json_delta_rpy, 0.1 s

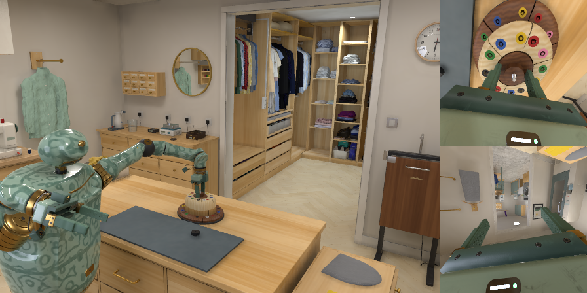R 401 -354 1296, 96 6 -29, -12 97 -21, 110. L 426 668 981, 1 0 -100, 27 96 1, 51. Base. Camera 829 -1055 1671, -16 96 -23, 99 17 1

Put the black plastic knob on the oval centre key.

{"left": {"position": {"x": -0.4, "y": 0.4, "z": 7.7}}}
